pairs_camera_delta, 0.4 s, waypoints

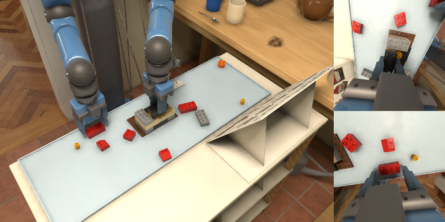R -246 43 969, -3 67 74, -77 45 -45, 73. L -30 -17 963, -3 67 74, -62 -59 51, 30. Base. Camera 804, 3 -67 -74

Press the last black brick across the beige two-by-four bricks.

R: position x=+0 y=+0 z=+0 | L: position x=+0 y=+9 z=+10 grip=-29 | base forward=+0 left=+0 turn_left=+0.0
